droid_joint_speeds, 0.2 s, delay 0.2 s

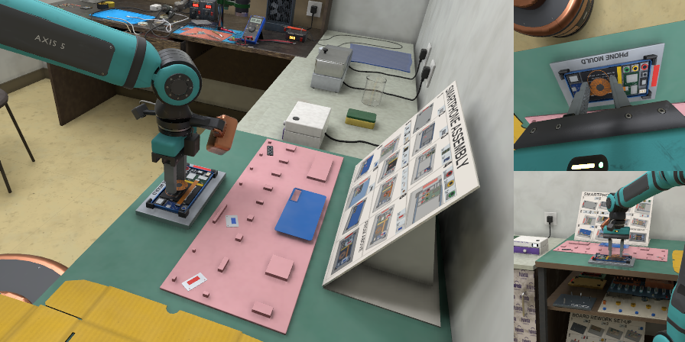R joints -38 -11 123 0 69 33, 422 279 44, -1 -1 -100, -7 100 0, 37. Camera 749 -311 523, -21 81 -55, 95 31 9

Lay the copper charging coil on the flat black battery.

[0.00, 0.00, 0.00, 0.00, 0.00, 0.00, 0.68]
